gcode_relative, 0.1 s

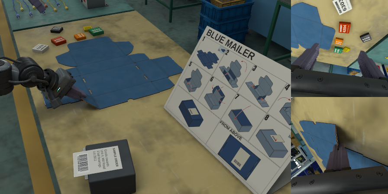R 569 -316 899, 69 9 -71, -72 8 -69, 2. L 593 171 1048, 46 2 -89, -3 100 0, 94. Base. Camera 335 -1101 1489, 42 68 -60, 85 -53 0

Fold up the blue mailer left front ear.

T1 G91 G1 X-5.9 Y-0.6 Z2.6 A0.3 B3.4 C-0.6 S0.1
